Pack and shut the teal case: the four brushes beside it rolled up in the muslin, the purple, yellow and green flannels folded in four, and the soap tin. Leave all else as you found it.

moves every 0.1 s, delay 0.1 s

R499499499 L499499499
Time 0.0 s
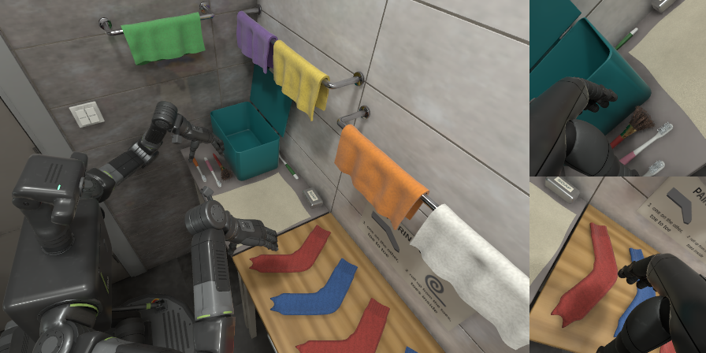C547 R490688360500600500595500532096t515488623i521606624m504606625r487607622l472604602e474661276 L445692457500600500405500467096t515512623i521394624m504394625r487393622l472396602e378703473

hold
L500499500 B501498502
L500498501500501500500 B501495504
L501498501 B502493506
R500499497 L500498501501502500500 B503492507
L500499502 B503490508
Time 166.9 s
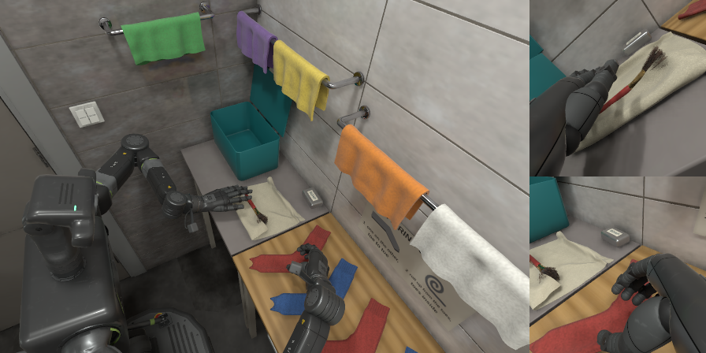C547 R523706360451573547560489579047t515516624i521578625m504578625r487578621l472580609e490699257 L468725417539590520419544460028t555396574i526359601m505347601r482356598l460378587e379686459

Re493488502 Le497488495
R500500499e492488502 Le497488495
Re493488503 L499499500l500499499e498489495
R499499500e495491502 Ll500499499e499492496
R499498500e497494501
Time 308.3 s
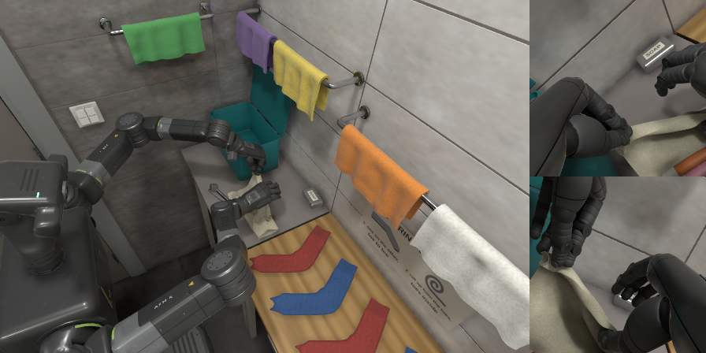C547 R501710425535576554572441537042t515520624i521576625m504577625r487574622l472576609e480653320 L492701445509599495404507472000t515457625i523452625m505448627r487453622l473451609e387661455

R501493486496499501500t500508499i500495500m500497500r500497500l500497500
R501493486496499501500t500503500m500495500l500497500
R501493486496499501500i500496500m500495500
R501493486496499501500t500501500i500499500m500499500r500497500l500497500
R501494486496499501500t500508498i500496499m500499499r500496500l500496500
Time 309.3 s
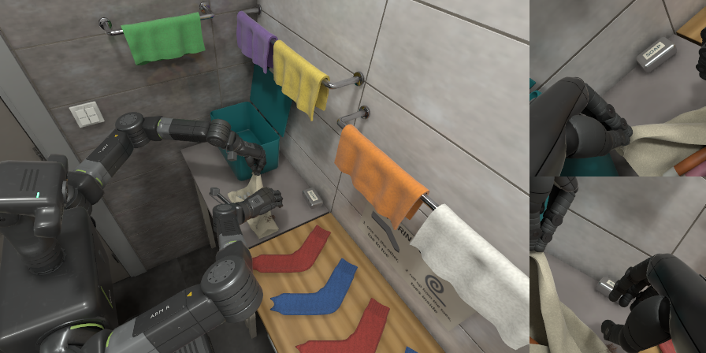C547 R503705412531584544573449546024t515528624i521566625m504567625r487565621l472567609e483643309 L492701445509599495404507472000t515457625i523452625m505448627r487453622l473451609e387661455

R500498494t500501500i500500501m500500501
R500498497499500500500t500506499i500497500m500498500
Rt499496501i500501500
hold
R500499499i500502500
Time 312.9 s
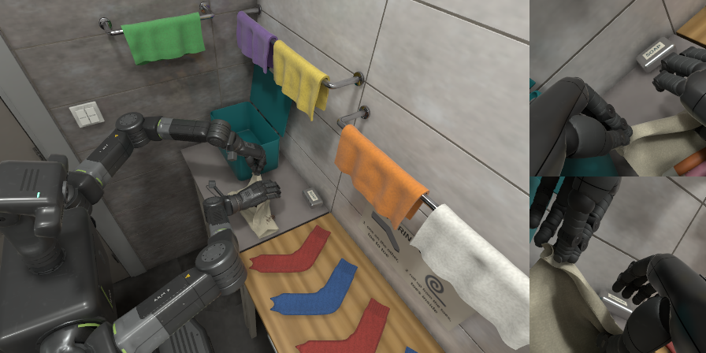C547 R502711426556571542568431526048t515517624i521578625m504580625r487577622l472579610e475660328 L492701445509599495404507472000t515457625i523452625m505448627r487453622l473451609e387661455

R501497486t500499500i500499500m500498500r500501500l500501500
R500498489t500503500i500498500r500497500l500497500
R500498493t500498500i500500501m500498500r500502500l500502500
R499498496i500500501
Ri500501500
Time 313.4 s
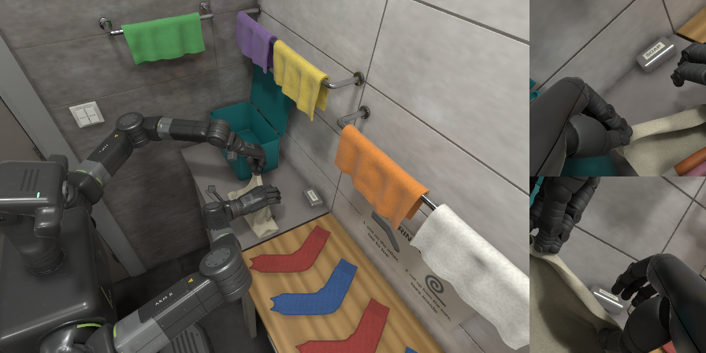C547 R503711421556571542568431526044t515518624i521577626m504578625r487576622l472578610e477659325 L492701445509599495404507472000t515457625i523452625m505448627r487453622l473451609e387661455

Ri500500499
hold
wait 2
Rt500503500i500499500m500499500r500496500l500496500
R500499498t500507499i500497500m500498500r500494500l500494500e498497502
R500500497t500503500m500497500r500497500l500497500
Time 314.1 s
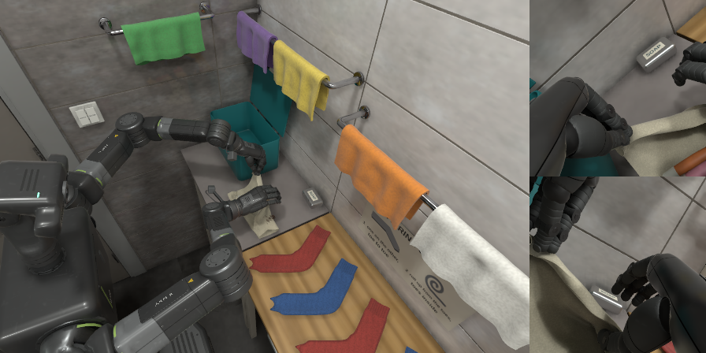C547 R503711420556571542568431525042t515519624i521576625m504576625r487574622l472576610e477658325 L492701445509599495404507472000t515457625i523452625m505448627r487453622l473451609e387661455

R499500496t500505500r500497500l500496500
R499501496t500500501m500498500r500499500l500499500
R499500496t500501500r500496500l500496500
R499500496t500507499i500495500m500497500r500496500l500497500
R499500496499501499500t500504500i500496500m500495500r500496500l500496500
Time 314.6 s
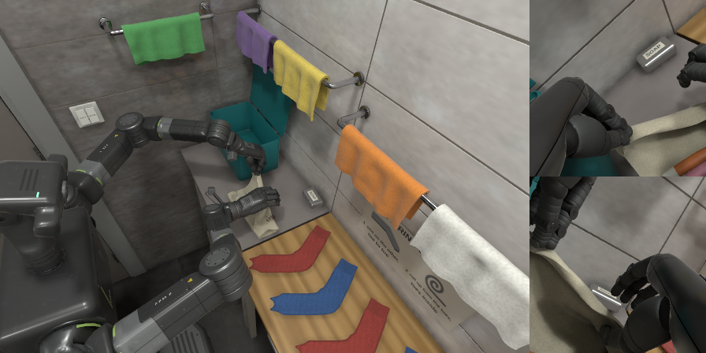C547 R502711419556571542568431525034t515524624i521573625m504573625r487570622l472572610e478658325 L492701445509599495404507472000t515457625i523452625m505448627r487453622l473451609e387661455

R499500496i500496500m500495500
R499501497500500500500t499502500i500496500m500495500r500497500l500496500
R499501497m500495500
R499501497t500504500i500496500m500495500r500496500l500496500
R499500497t500503500i500496500m500496500
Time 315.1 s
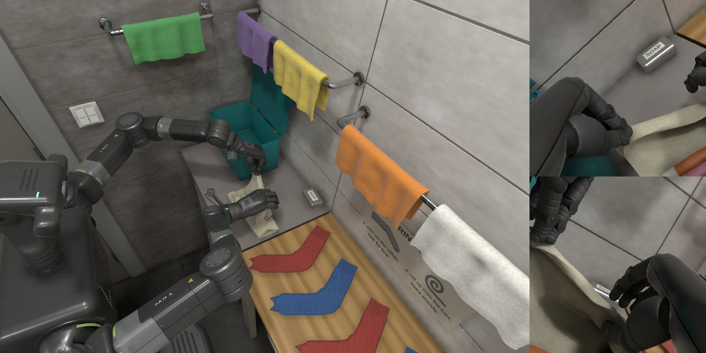C547 R502712418556571542568431526022t515529624i521567625m504565625r487565622l472567610e478658324 L492701445509599495404507472000t515457625i523452625m505448627r487453622l473451609e387661455

R498500497t500503500i500496500m500496500r500496500l501496500
R498500497t500504500i500496500m500497500r500497500e498498503
R498500497i500496500m500496500r500496500l500496500
R498500498t500504500i500496500m500497500r500497500
R498501498t500504500i500496500m500495500r500496500l500496500
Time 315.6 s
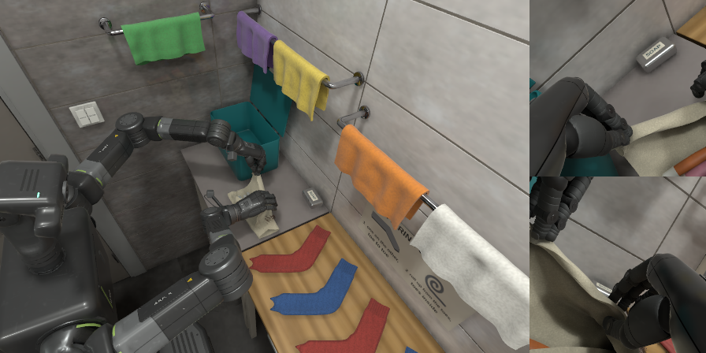C547 R502713417557571542568431526011t515534624i521560625m504559625r487559622l472561610e477657325 L492701445509599495404507472000t515457625i523452625m505448627r487453622l473451609e387661455

R499501497t500504500i500496500m500497500r500497500
R499501497i500499500m500499500r500495500l500495500
R499500498t501509497i500496499m500497499r500495500l500495500
Rt501516494i500492497m500495498r500495500l500495500
Rt501516494i499491497m500495498
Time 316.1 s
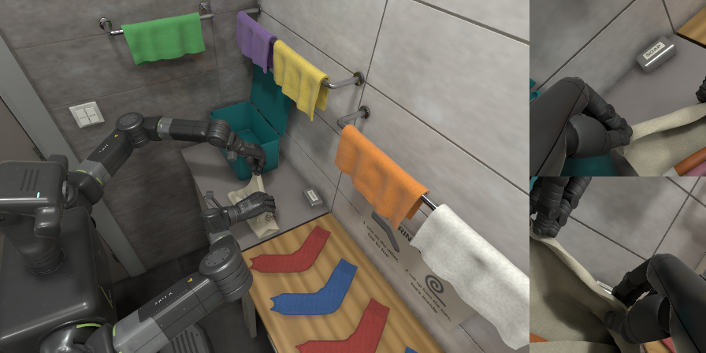C547 R501714417557571542568431526000t516542622i521556625m504554625r487553622l472554610e477658325 L492701445509599495404507472000t515457625i523452625m505448627r487453622l473451609e387661455

Rt501514494m500496498
R499499498i499491497
Rr500499500
hold
hold
hold
Rl500499500
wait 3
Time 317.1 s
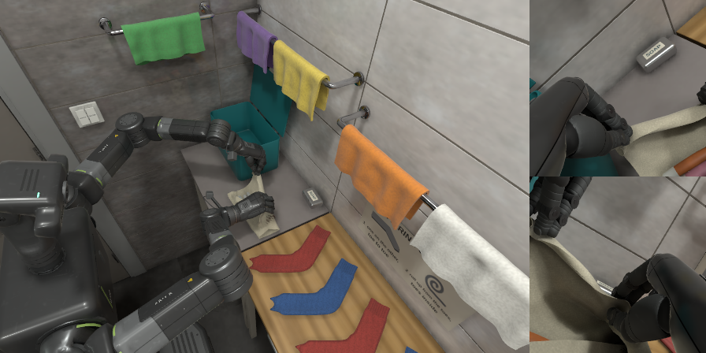C547 R501714417557571542568431526000t515544622i521556625m504553624r487550622l472552610e478658325 L492701445509599495404507472000t515457625i523452625m505448627r487453622l473451609e387661455

hold
R502495499 L501499499
R504491498500499501500 L502499499501500501500
R507486498501498502500 L502499499502500501500
R509483498501497503500e508495487 L503500499503500501500
R510484499501497503500 L505501500
R511488500501497503500 L508503501502501501500
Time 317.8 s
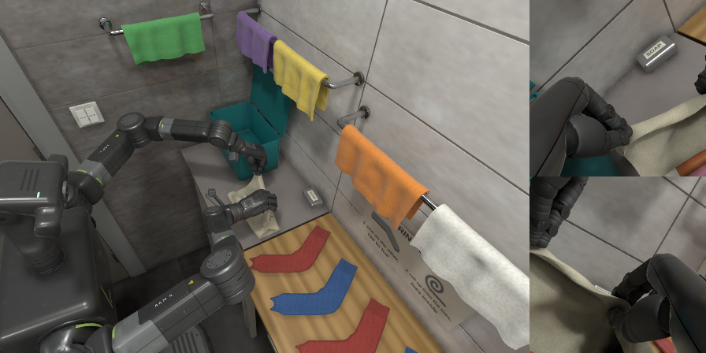C547 R504709417553573544569433527000t515544622i521556625m504553624r487550622l472552610e480655320 L494701445508600498404507472000t515457625i523452625m505448627r487453622l473451609e389660454

R513495502501498503500 L511506504502501502500
R514500504501498502500 L514508505503501502500
R515503504501498502500 L515508505503501502500
R515503504501498502500 L515509505502502502500
R515504504501498502500e500503501 L514509505502502502500
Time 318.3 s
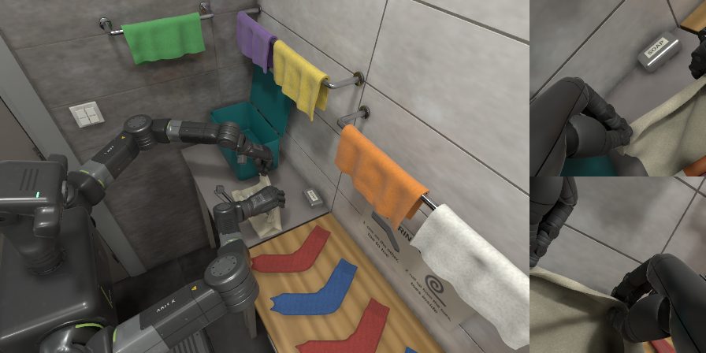C547 R511708419548574547571436529000t515544622i521556625m504553624r487550622l472552610e482656318 L500705448504600501404504474000t515457625i523452625m505448627r487453622l473451609e397662451

R514506504501498502500e499503503 L514510504502501502500
R512507503500498502500e498502504 L512512504
R511509503499498502500e498505504 L511514504502500502500
R510511503499498501500e498507504 L510515504502500502500
R509512502499498501500e498507505 L510515503502500502500
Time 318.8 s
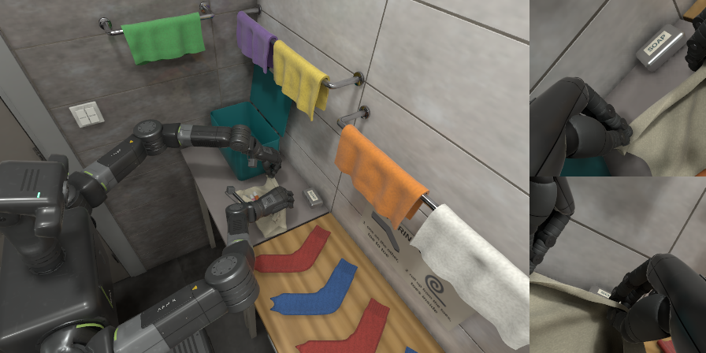C547 R518713422544576548572439532000t515544622i521556625m504553624r487550622l472552610e481658319 L507712451500600503403501476000t515457625i523452625m505448627r487453622l473451609e405664447

R508509501e498506505 L508512502
R506505501500499501500e498503504 L505508501501500501500
Rt502513495 L502504500
hold
Ri500490496
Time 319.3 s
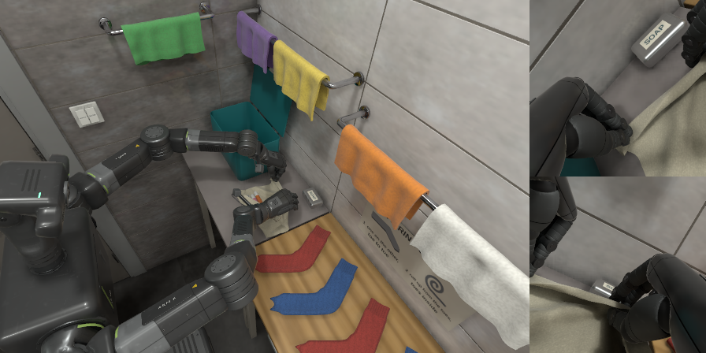C547 R521717423542577548572440534000t515544622i521556625m504553624r487550622l472552610e480659321 L510717452498600505403500476000t515457625i523452625m505448627r487453622l473451609e408666445

R500499498m501496498
Rt502513494
hold
hold
L499498499
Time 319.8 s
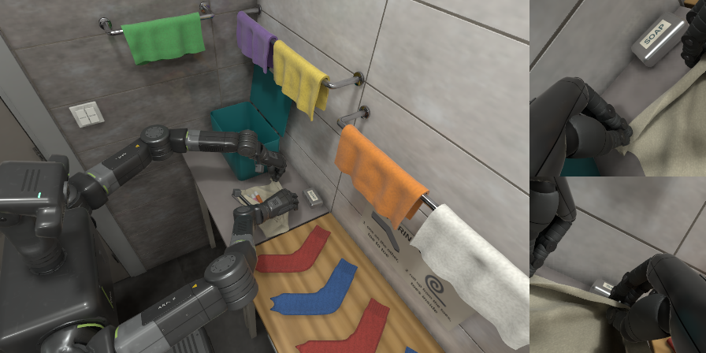C547 R521717423542577548572440534000t516544622i522556625m505553624r487550622l472552610e480659321 L510717452498600505403500476000t515457625i523452625m505448627r487453622l473451609e408666445

hold
hold
hold
hold
hold
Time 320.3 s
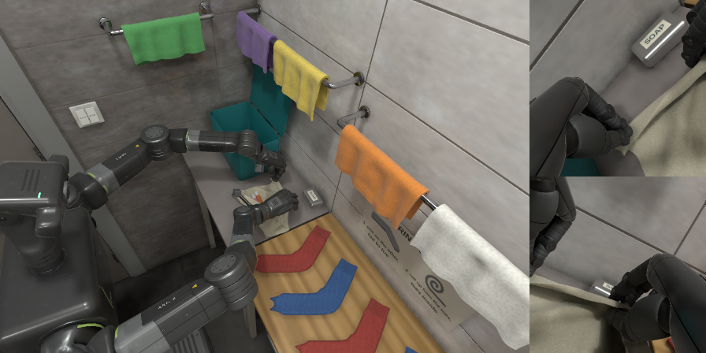C547 R521717423542577548572440534000t516544622i522556625m505553624r487550622l472552610e480659321 L510717452498600505403500476000t515457625i523452625m505448627r487453622l473451609e408666445

hold
hold
hold
hold
hold
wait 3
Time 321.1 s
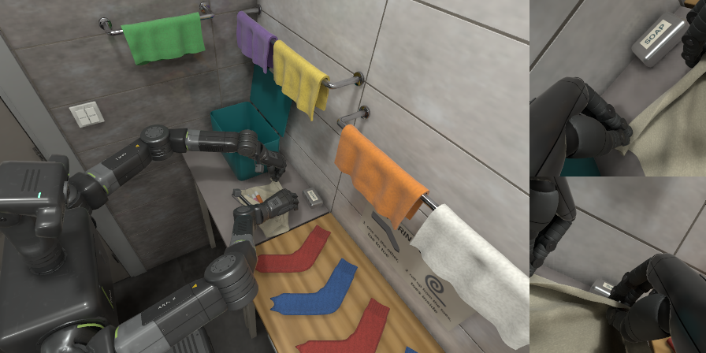C547 R521717423542577548572440534000t516544622i522556625m505553624r487550622l472552610e480659321 L510717452498600505403500476000t515457625i523452625m505448627r487453622l473451609e408666445

hold
hold
hold
hold
hold
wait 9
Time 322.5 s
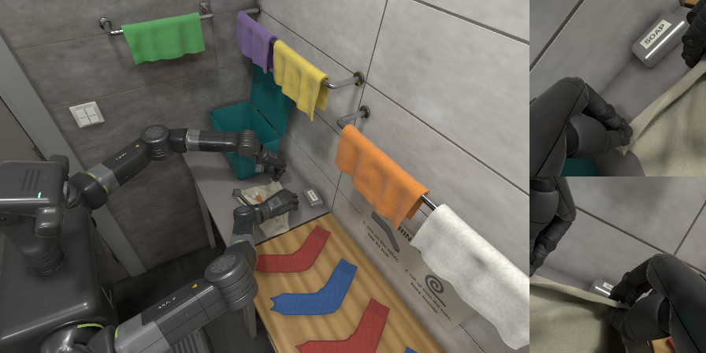C547 R521717423542577548572440534000t516544622i522556625m505553624r487550622l472552610e480659321 L510717452498600505403500476000t515457625i523452625m505448627r487453622l473451609e408666445

hold
hold
hold
hold
hold
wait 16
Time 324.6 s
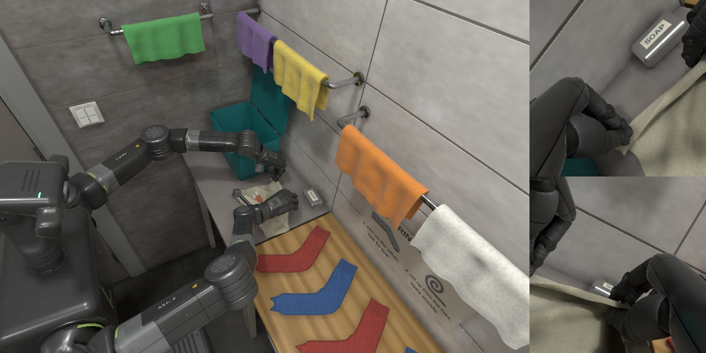C547 R521717423542577548572440534000t516544622i522556625m505553624r487550622l472552610e480659321 L510717452498600505403500476000t515457625i523452625m505448627r487453622l473451609e408666445

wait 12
Rt501511496i498491497m500497499
Rt500507498i499494498m500498500
Rt500504499i499495499
Rt500502500i500496499m500499500r500499500
Rt500501500l500499500
Rt500501500r500498500
Rt500501500
Rt499500500i499497499
hold
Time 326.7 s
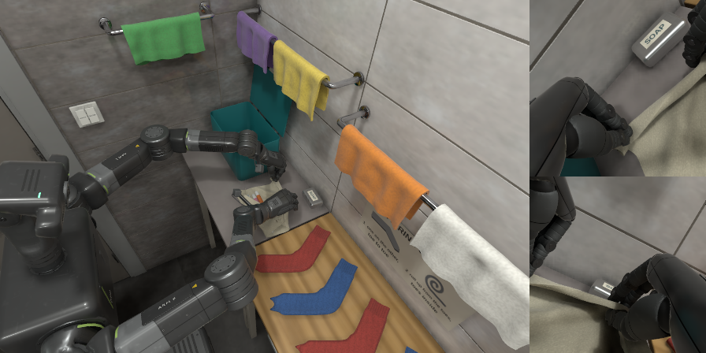C547 R521717423542577548572440534000t515541624i521555625m505552625r487548622l472550610e480659321 L510717452498600505403500476000t515457625i523452625m505448627r487453622l473451609e408666445

Rl500499500
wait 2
R500498497
R500498496t500501500
R501498493e500495498
R501498491e500493498
R502497490e501493497
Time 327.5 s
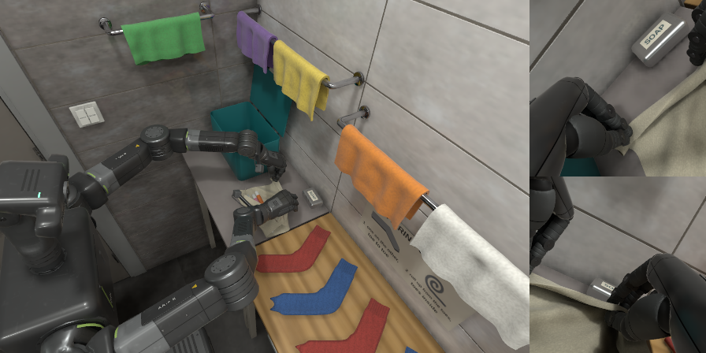C547 R521717421542577548572440534000t516540625i521555625m505552625r487548622l472550610e481657320 L510717452499600505403500476000t515457625i523452625m505448627r487453622l473451609e408666445

R502497490e501492496
R503497490e501493497
R502497490e500491497
R500498492e500494498
R501497493e500495498
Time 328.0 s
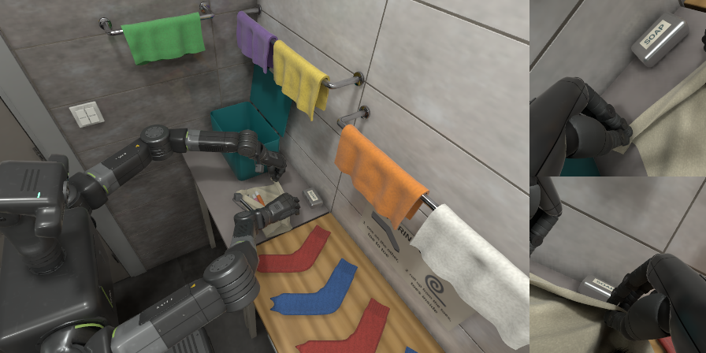C547 R522716417542577548572440534000t516540625i521555625m505553625r487548622l472550610e481653318 L510717452499600505403500476000t515457625i523452625m505448627r487453622l473451609e408666445

Re499497500
R500498498500499500500
hold
hold
hold
hold
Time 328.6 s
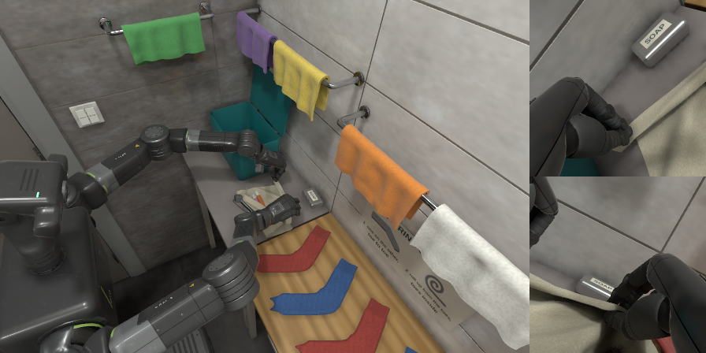C547 R522716416541577548572440534000t516540625i521554625m505552625r487548622l472550610e481652318 L510717452498600505403500476000t514457625i523452625m505448627r487453622l473451609e408666445

hold
hold
hold
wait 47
R500498496
R501498495e500498500
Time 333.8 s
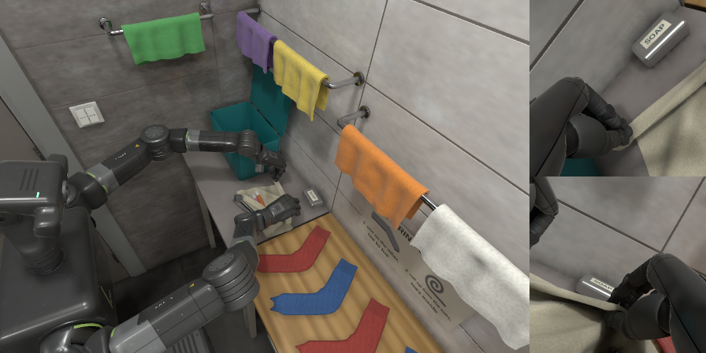C547 R522716416541577548572440534000t516540625i521554625m505552625r487548622l472550610e481652317 L510717452498600505403500476000t514456625i523452625m505448627r487453622l473451609e408666445

R503498493e498494502
R504499491e497492503
R505499490e497490500
R505499489e497490500
R504498490500501500500e496491503
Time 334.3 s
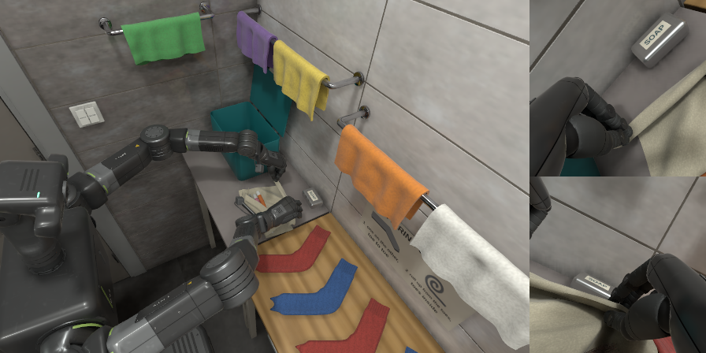C547 R524716413541577549572440534000t516540625i521555625m505552625r487548622l472550610e480647318 L510717452499600505403500476000t514456625i523452625m505448627r487453622l473451609e408666445

R504498490e496491502
R504498491e496493504
R503498493e496494504
hold
hold
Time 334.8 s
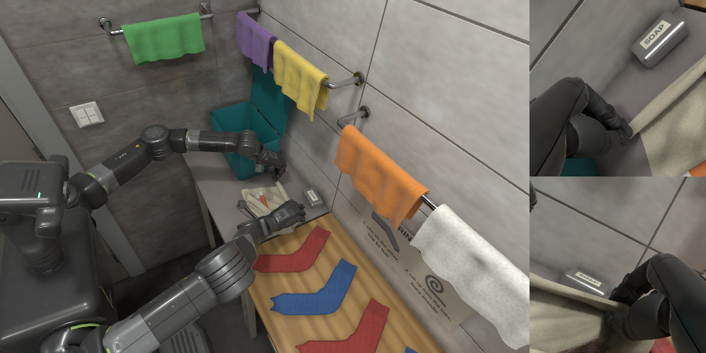C547 R526716410542577548572440534000t516540625i521555625m505553625r487548622l472550610e478643319 L510717452499600505403500476000t514456625i523452625m505448628r487453622l473451609e408666445

hold
hold
hold
Rt499504499
Rt500510496i500494498m500497499
Rt501516493i500491497m500495498
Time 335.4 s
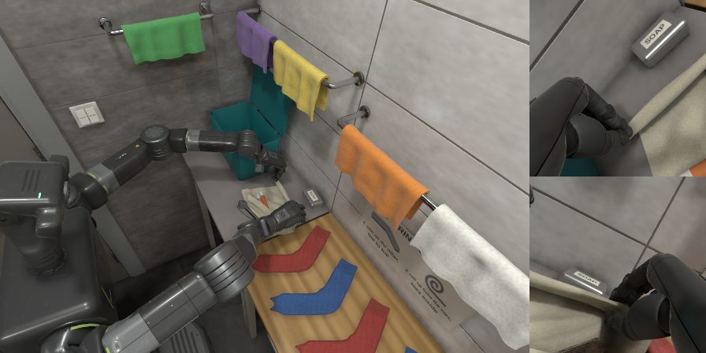C547 R526716409542577548572440534000t516541624i521554625m504552625r487548622l472550610e478643319 L510717452498600505403500476000t514456625i523452625m505448627r487453622l473451609e408666445

Rt501519492i499489496m500495498
hold
hold
hold
hold
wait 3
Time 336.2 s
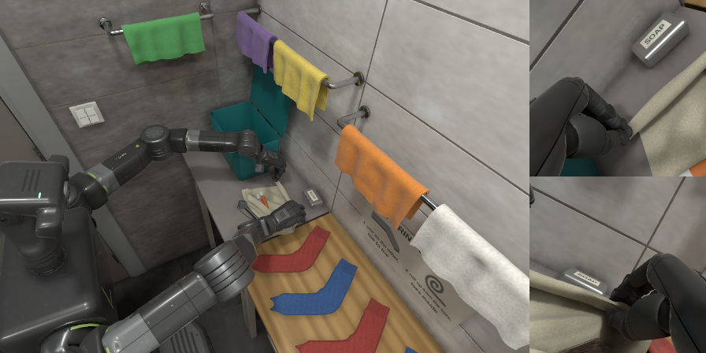C547 R526716410542577548572440534000t516542624i520554625m504551624r487548622l472550610e478643319 L510717452498600505403500476000t514456625i523452625m505448627r487453622l473451609e408666445

hold
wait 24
R498497498 L498495498
R496495498499499500500e502499496 L497492498501500499500
R494493498498498501500e504498492 L495487498502500498500
R493492497498498501500e504498493 L493485497503500498500
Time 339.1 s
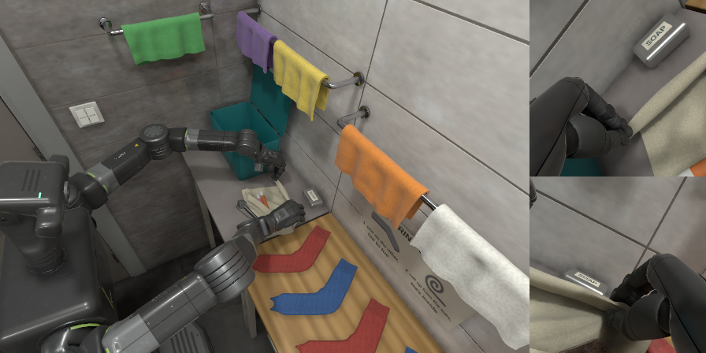C547 R525715409541578547572441535000t516542624i520554625m504551624r487548622l472550610e479642317 L509715452500600506403501476000t514456625i523452625m505448627r487453622l473451609e406665446

R492491497498498501500e503496493 L492484496
R492491498497498501500e502495494 L492484497502500499500
R492491498497498502500e503495493 L493483496502500498500
R492491497497498502500e501495494 L492485496502500498500
R491492496497498502500e501494493 L490486495502500498500
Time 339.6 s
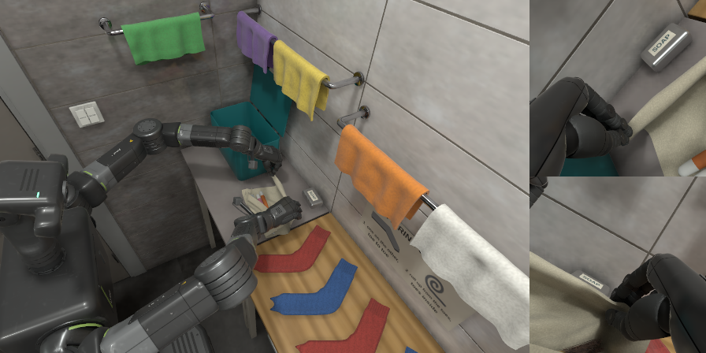C547 R521711409537581545573444541000t516542624i520554625m504551624r487548622l472550610e480639313 L506707451503599510403505476000t514456625i523452625m505448627r487453622l473451609e402661449

R490493496497498502500e502496493 L488487495
R490492496498498502500e502496493 L488487495501499499500
R489491496498498502500e501494493 L488486494502499499500
R489493495497498502500e501496495 L487489493502499499500
R489493496497498501500e501496494 L487488493502499499500
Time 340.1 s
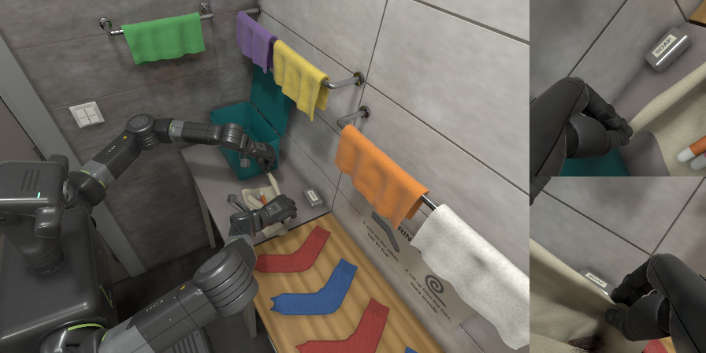C547 R516708407533584542573449546000t516542624i520554625m504551624r487548622l472550610e480636309 L500701449505599513404508475000t514456625i523452625m505448627r487453622l473451609e396659452

R489494496497499502500e501497495 L487489494501499499500
R489494496497499502500e501497495 L488488494501499499500
R491494496498499501500e502498493 L490489495
R493496496499499501500e503502495 L492493496501500500500
R497497498499499501500e502501496 L496496497
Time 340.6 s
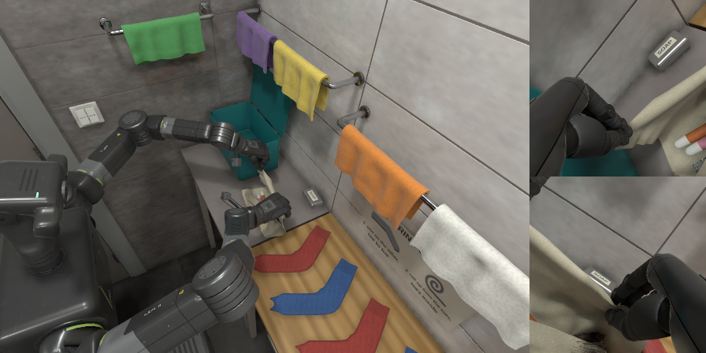C547 R511706406530587539573453549000t516542624i520554625m504551624r487548622l472550610e481635306 L494697447506599514404510474000t514456625i523452625m505448627r487453622l473451609e391657453

R499497499
hold
hold
hold
hold
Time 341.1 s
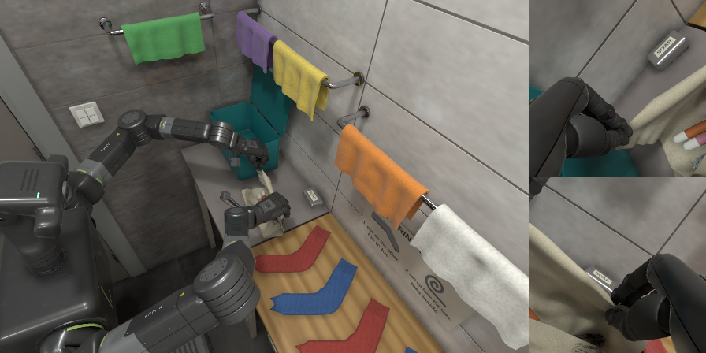C547 R510705406529587539573453550000t516542624i520554625m504551624r487548622l472550610e481635306 L494697447506599515404510474000t514456625i523452625m505448628r487453622l473451609e391657453

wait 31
R499498499 L499496499
R498497499e503505498 L498494499
R497497499500500501500e504507498 L496491498
R497497498e504506496 L496489498500499499500
R497496499499500501500e502503498 L496487498
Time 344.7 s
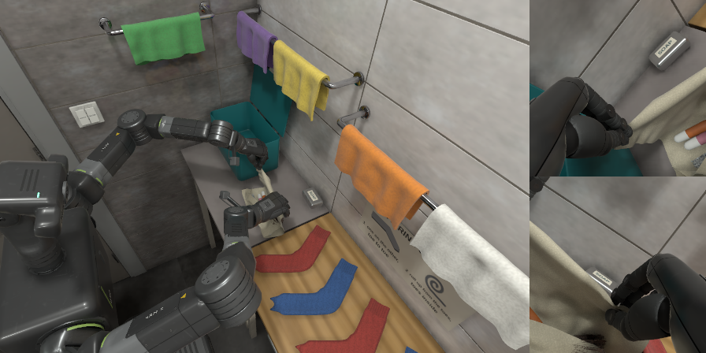C547 R510705406529588539574454550000t516542624i520554625m504551624r487548622l472550610e483637305 L493694447506599515404510474000t514456625i523452625m505448628r487453622l473451609e390656454

R496496500499500501500e502504499 L495488498
R496495500499500501500e502503498 L495487498
R495496499499500501500e503505497 L494488498
R493494499499500501500e502504499 L493489499500500499500
R492494499499500501500e502504499 L491490499
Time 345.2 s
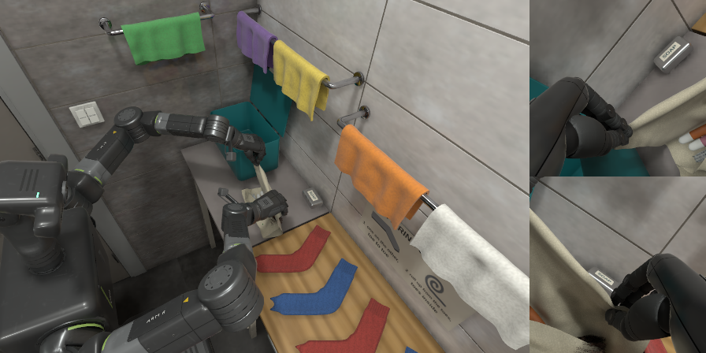C547 R508703406527589537574456551000t516542624i520555625m504551624r487548622l472550610e484638304 L491689446507599514404511473000t514456625i523452625m505448628r487453622l473451609e388654454

R491491500499500501500e501501498 L490490500499500498500
R491492499e501502499 L490491500
R491492500499499501500 L491492500499500498500
R491491500 L491490499
R492493499500500501500 L492492499
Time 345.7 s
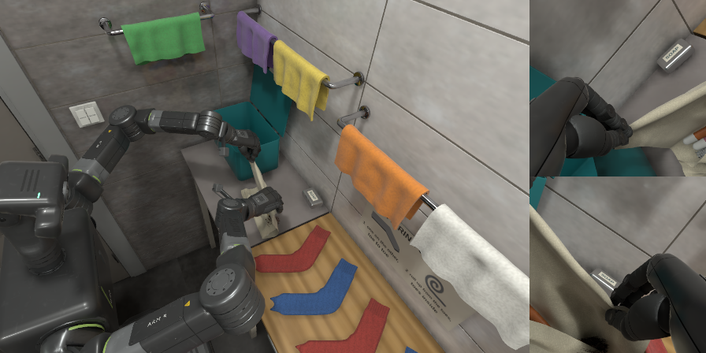C547 R503700407525590536575458552000t516542624i520555625m504551624r487548622l472550610e484638303 L487685447510599513405514473000t514456625i523453625m505448628r487453622l473451609e383654456

R494495499500500501500 L494494499500501499500
R497497499 L497496499
hold
hold
hold
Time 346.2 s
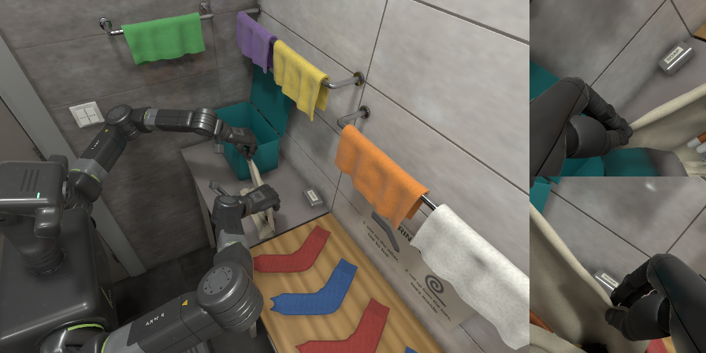C547 R502698407524590536575459552000t516542624i520555625m504551624r487548622l472550610e483637303 L485683447511599513405515474000t514456625i523453625m505448628r487453622l473451609e381654456

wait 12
Lt504477491
hold
hold
hold
R502500499 L504500500
R506500500 L509502502
R511502502 L515505504501500500500
R514502503 L519506505502500500500e516498495
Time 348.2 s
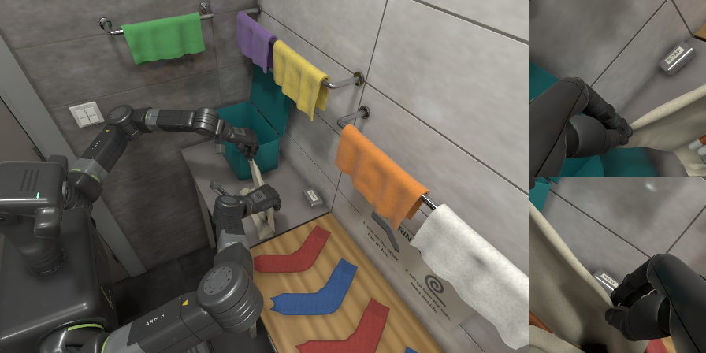C547 R503699407524590536575459552000t516542624i520555625m504551624r487548622l472550610e483638304 L487684448511599513405514474000t513455625i523453625m505448628r487453622l473451609e384654455

R515503503 L521507505503500499500
R515502502500500500500 L521506505503500499500
R514504502 L520509505503500499500
R514504503 L520509506
R513505503 L518511506502500498500
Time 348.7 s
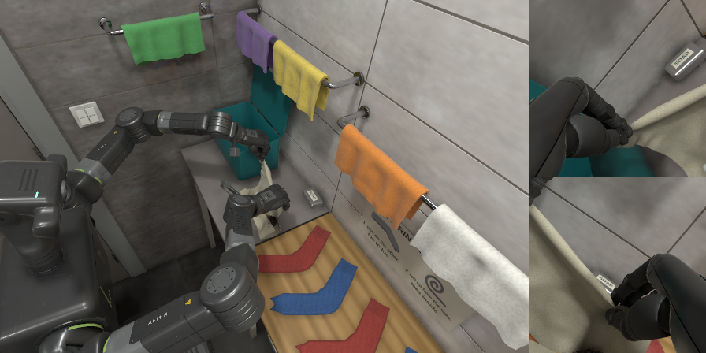C547 R511701409524590535575460552000t516542624i520555625m504551624r487548622l472550610e484641305 L498689451512598517405516474000t513455625i523453625m505448628r487453622l473451609e393655452

R512506503 L517513505503500497500
R512508503 L515515505503500497500
R511508504 L515515505503501497500
R511508504 L515516506502501497500
R511508503 L515516505502500497500
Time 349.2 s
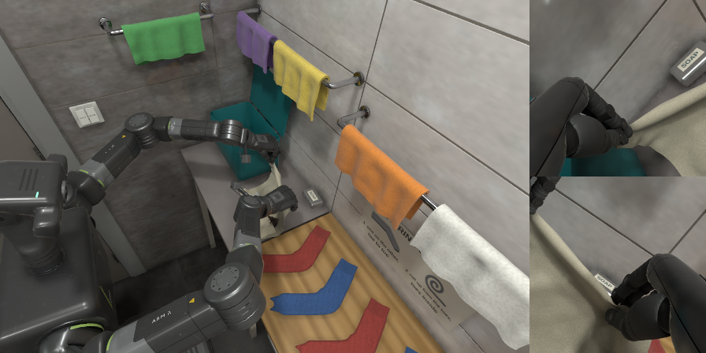C547 R517705412524590535575460552000t516542624i520555625m504551624r487548622l472550610e484645307 L507697455516597521405521476000t513455625i523453625m505448628r487453622l473451609e398660451

R512509503 L515516505502500497500
R511509503 L515516505502500497500
R509512503 L513518505502501497500e511508495
R508512503 L511520504
R507513502 L509520504501500498500
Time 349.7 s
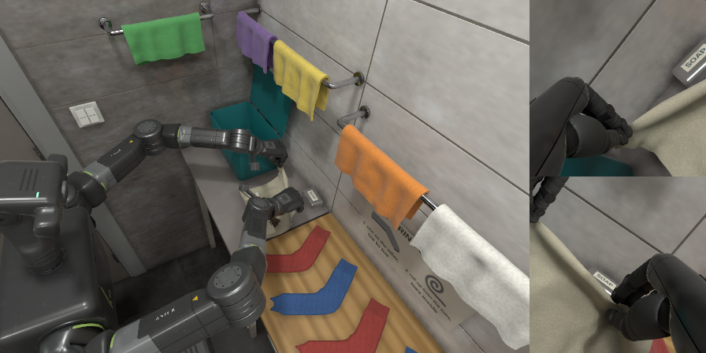C547 R523711414524590535575460552000t516542624i520555625m504551624r487548622l472550610e485651310 L515706458520595523406526477000t513455625i523453625m505448628r487453622l473451609e404664448

R508513502 L509520504501500498500
R508514502 L509520504501500498500
R507514502 L509519503501500497500
R506511501 L507516503
R504508500 L505511501
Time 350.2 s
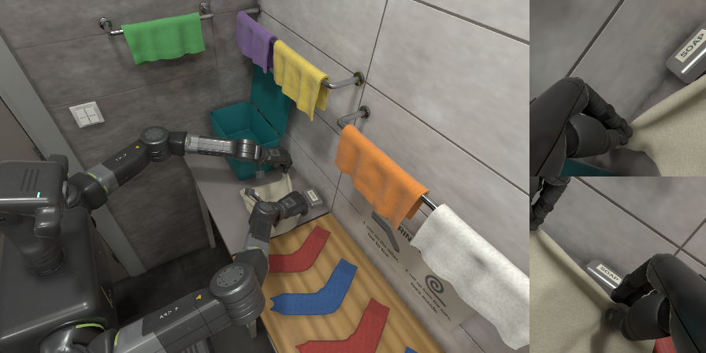C547 R527719416524590535575460552000t516542624i520555625m504551624r487548622l472550610e484657313 L520717460524594524407529477000t513455625i523453625m505448628r487453622l473451609e407671446

L502505500501500499500
hold
hold
hold
hold
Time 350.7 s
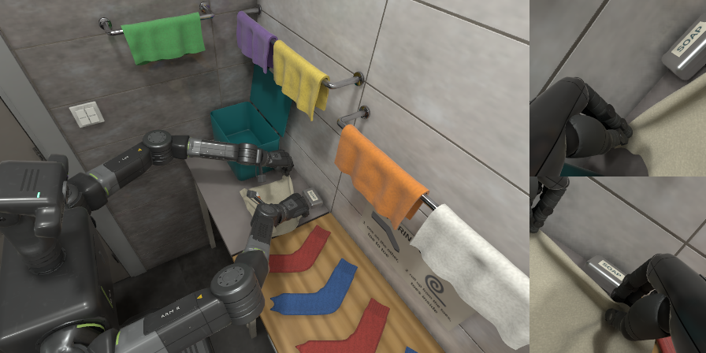C547 R528720416524590535575460552000t516542624i520555625m504551624r487548622l472550610e484658313 L521719461525594524407530478000t513455625i523453625m505448628r487453622l473451609e408672445

hold
hold
R500499498
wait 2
Rt501515494i500491497m500498499r500501500l500501500 Lt503481492i497509496m499509495r500498500l499498500
Rt500503497i500499498m500505500r500508501l501506500 Lt502495497i499499499m499500497r500492500l498492501
Rt499489500i500509500m500513501r500515500l499516501 Lt502511499i500487501m500490498r500481502l499483501
Rt499484501i500512500m500515501r500519501l500517500 Lt503517500i500481501m501491497r500482500l500482500
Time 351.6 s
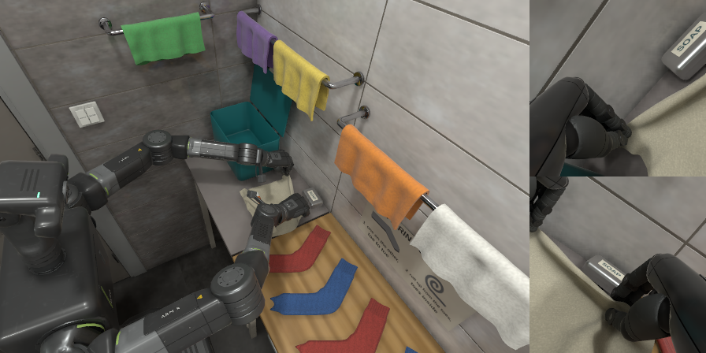C547 R528720416524590535575460552000t516541623i521557625m504556624r487556622l472557610e484658313 L521719461525594524407530478000t512457624i521450625m504444626r487444622l471443610e408672445

Rt499483502i500512500m500512501r500511499 Lt503518500i501480500m501487499
R499498499t500492501i500505500m500505500r500505499l501506499 Lt501511500i499489499m500492500l501494499
Lt500504500i499497500
hold
Li500501500
